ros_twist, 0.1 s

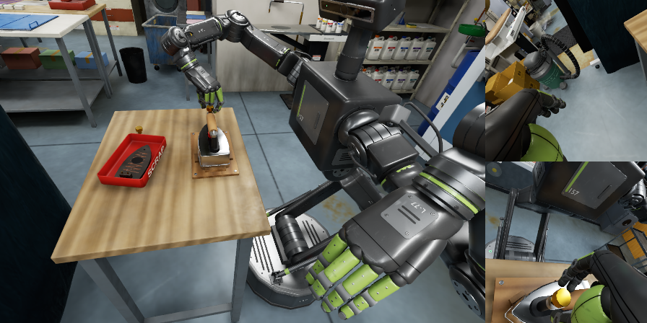R 397 -152 1010, -1 0 -100, -82 58 1, 33, tips 15 23 125, 24 70 126, 6 71 125, -10 40 65, -21 39 59. L 270 480 1098, 1 0 -100, -97 -26 -1, 96, tips 15 12 123, 21 -106 124, 4 -106 125, -13 -107 122, -28 -104 102. Base. Camera 462 596 1406, -20 -73 -65, -98 20 6

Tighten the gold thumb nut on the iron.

right_twist: {linear: {x: -0.001, y: -0.003, z: 0.000}, angular: {x: 0.00, y: 0.00, z: 0.00}}
right_gripper: {position: 0.032}
right_thumb: {thumb_x: 0.000, thumb_y: 0.000, thumb_z: 0.000}
right_index: {index_x: 0.000, index_y: 0.000, index_z: 0.000}
right_middle: {middle_x: 0.000, middle_y: 0.000, middle_z: 0.000}
right_ring: {ring_x: 0.000, ring_y: 0.001, ring_z: 0.010}
right_little: {little_x: 0.000, little_y: 0.000, little_z: 0.000}
left_twist: {linear: {x: -0.001, y: -0.003, z: 0.002}, angular: {x: 0.00, y: 0.00, z: 0.00}}
left_gripper: {position: 0.096}
left_thumb: {thumb_x: 0.000, thumb_y: 0.000, thumb_z: 0.000}
left_index: {index_x: 0.000, index_y: 0.000, index_z: 0.000}
left_middle: {middle_x: 0.000, middle_y: 0.000, middle_z: 0.000}
left_ring: {ring_x: 0.000, ring_y: 0.000, ring_z: 0.000}
left_little: {little_x: 0.000, little_y: 0.000, little_z: 0.000}
cmd_vel: {linear: {x: 0.000, y: 0.000}, angular: {z: 0.00}}
